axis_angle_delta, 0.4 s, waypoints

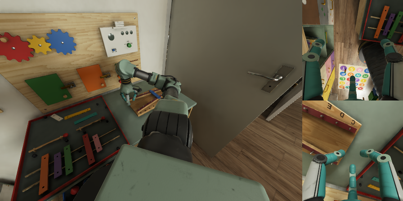R 332 -551 108, 1 1 -100, 61 79 2, 43, tips 0 -30 147, 26 15 146, -25 15 146. L 577 116 275, 0 0 -100, 0 -100 0, 142, tips 0 82 147, 71 -41 147, -71 -41 147. Base. Head -75 41. Camera 47 -84 578, 20 -72 -66, -96 -27 0

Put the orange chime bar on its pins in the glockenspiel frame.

right position: 6.4 15.1 0.4; rotation: 0.86 -0.50 -0.01 10.2; gripper: 4.3; thumb: 0.0 0.0 0.0; index: 0.0 0.0 0.0; middle: 0.0 0.0 0.0
left position: 0.0 0.0 0.0; rotation: -0.75 -0.64 -0.16 0.1
base: 0.0 0.0 0.0
head: 0.1 0.0
